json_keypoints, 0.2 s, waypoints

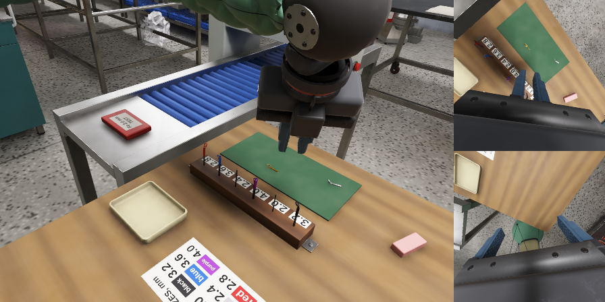R 620 -168 214, 0 0 -100, 0 -100 0, 110. L 975 72 121, 3 38 -92, 100 -5 1, 16. Camera 898 -299 365, -4 81 -58, 100 8 4
{"right": {"points": [620.3, -167.9, 334.2, 620.0, -102.9, 214.2, 619.9, -232.9, 214.2]}, "left": {"points": [971.4, 26.0, 232.2, 992.7, 70.9, 121.6, 956.8, 72.7, 121.2]}}

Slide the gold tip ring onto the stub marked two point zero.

{"right": {"points": [619.5, -167.8, 334.5, 619.4, -103.0, 214.5, 619.3, -233.0, 214.6]}, "left": {"points": [975.3, 89.6, 240.8, 989.6, 107.0, 121.5, 955.3, 95.8, 121.2]}}
